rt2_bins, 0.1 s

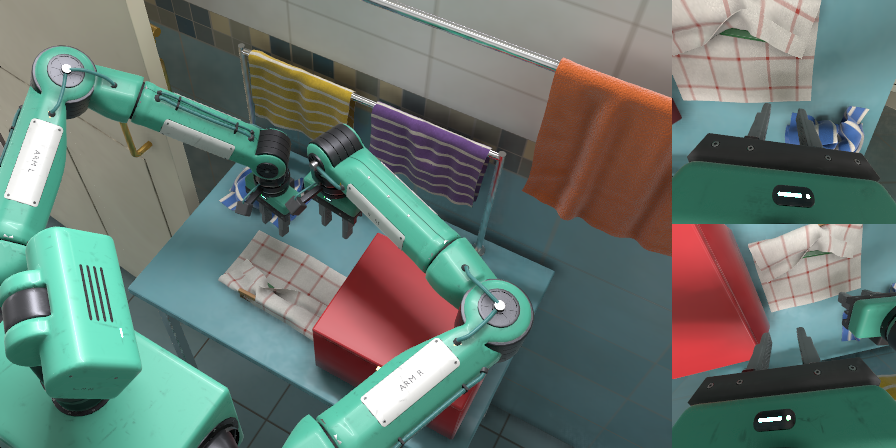R 578 -46 190, 0 0 -100, 10 100 0, 38. L 584 108 73, -5 1 -100, 18 98 0, 38. Base. Camera -87 -480 1328, 48 31 -82, 53 -85 -1

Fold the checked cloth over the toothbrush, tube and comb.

0 129 130 116 128 128 132 168 128 128 124 128 125 136 167 128 128 128
